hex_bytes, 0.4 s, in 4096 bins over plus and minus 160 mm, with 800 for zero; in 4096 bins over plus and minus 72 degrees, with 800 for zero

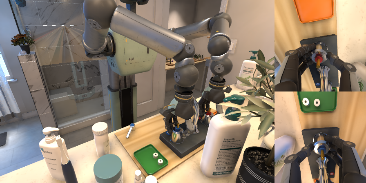R 158 384 455, 0 100 2, -55 -1 84, 41, tips 0 -26 144, 23 21 145, 0 32 147, -23 20 146. L 328 384 563, 0 100 2, 31 2 -95, 40, tips 0 26 144, 23 -21 145, 0 -31 147, -23 -20 145. Base. Camera 467, -1 41 91, 100 1 0

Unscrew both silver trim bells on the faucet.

7E38037FB7FD8192D3CB980080080080080D8028008008008008148048187F37FD80B7EC2DCCCC800800800800800800800800800800800800800800800
